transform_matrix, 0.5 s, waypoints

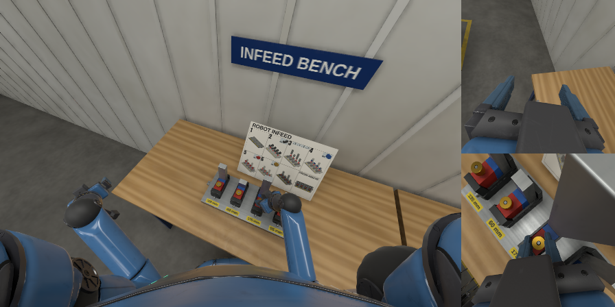R 405 -151 86, 41 28 -87, 56 -83 0, 27. L 392 507 265, 58 55 -60, 71 -70 5, 94. Base. Camera 104 -2 851, 61 -2 -79, -3 -100 0
right matrix: 0.723 0.558 0.407 0.405 0.483 -0.830 0.279 -0.151 0.494 -0.005 -0.870 0.086; gripper: 0.027
left matrix: 0.392 0.710 0.585 0.392 0.455 -0.702 0.548 0.507 0.800 0.051 -0.598 0.265; gripper: 0.094
base: 0.000 0.000 0.000

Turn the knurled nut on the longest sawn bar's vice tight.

right matrix: 0.849 -0.215 0.483 0.405 -0.188 -0.977 -0.105 -0.150 0.494 -0.002 -0.869 0.086; gripper: 0.000
left matrix: 0.392 0.710 0.585 0.393 0.455 -0.702 0.548 0.507 0.800 0.051 -0.598 0.265
